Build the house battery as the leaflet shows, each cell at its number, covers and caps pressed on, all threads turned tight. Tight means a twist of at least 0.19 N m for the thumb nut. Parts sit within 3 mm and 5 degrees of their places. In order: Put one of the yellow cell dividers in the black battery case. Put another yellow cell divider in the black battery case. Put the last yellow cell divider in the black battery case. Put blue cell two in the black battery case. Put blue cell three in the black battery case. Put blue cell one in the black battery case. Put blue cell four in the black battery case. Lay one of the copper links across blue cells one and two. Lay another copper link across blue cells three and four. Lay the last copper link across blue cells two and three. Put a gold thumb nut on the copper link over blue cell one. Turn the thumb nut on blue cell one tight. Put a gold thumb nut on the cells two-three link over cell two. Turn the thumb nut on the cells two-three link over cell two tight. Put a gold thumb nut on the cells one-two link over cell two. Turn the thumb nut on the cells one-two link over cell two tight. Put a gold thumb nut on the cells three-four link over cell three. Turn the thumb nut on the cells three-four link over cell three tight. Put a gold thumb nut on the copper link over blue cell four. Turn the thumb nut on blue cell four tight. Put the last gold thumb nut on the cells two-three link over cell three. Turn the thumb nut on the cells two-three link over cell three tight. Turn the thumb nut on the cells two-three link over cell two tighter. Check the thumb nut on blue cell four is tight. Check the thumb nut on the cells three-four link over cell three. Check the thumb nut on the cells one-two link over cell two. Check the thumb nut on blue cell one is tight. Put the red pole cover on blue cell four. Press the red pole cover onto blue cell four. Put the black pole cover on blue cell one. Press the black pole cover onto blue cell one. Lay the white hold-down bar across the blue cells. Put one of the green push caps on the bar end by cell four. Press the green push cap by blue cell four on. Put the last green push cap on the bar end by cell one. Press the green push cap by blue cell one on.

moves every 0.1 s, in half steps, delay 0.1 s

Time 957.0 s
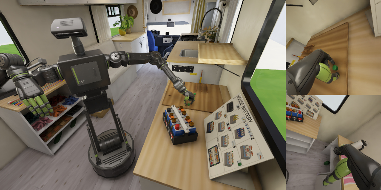C534 R383581367500600500574500433096t515488623i521606624m504606625r487607622l472604602e300572378 L587670469500600501402500478019t515477625i515429625m506457574r490460566l478461560e519582514

hold
L498496501t500494500i500505500
hold
Lt500494500i500505500
Lt500495500i500505500
Lt500496500i500505500
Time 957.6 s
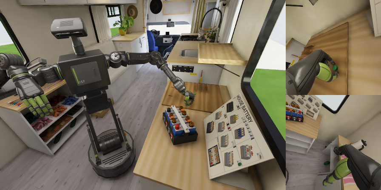C534 R383581367500600500574500433096t515488623i521606624m504606625r487607622l472604602e300572378 L587670469500600501402500478011t515471625i515434626m506457574r490460566l478461560e519582514

Lt500495500i500505500
Lt500495500i500506500
Lt500497499i500504499
Lt501492497i502509497m500500498r500500498l501500498
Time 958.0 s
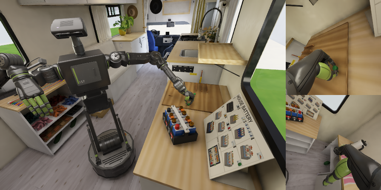C534 R383581367500600500574500433096t515488623i521606624m504606625r487607622l472604602e300572378 L587670469500600501402500478005t515468625i515438626m506457574r490460566l478461560e519582514

Lt501487495i502513495m500500497r500500497
Lt501485495i502513495m500500497l501500497
Lt501485495i502513495m500500497r500500497l501500497
Lm500500497r500500497
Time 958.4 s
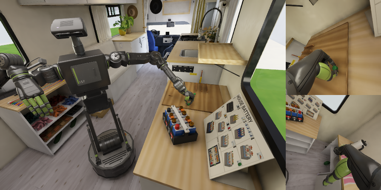C534 R383581367500600500574500433096t515488623i521606624m504606625r487607622l472604602e300572378 L587670469500600501402500478004t515467624i516440625m506457571r490460564l479461557e519582514

Li502513496m500500497r500500497l500500498
Lm500500497r500500497l500500498
L498482501
L498454501m500500497r500499497l500499498
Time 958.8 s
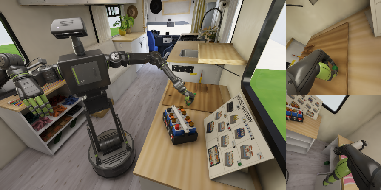C534 R383581367500600500574500433096t515488623i521606624m504606625r487607622l472604602e300572378 L587670469500600501402500478004t515466624i515439625m507456568r490460560l479461554e519581514

L498424501
L496402501i502514495m500500497l500499498
L496392501r499499498
L496388501
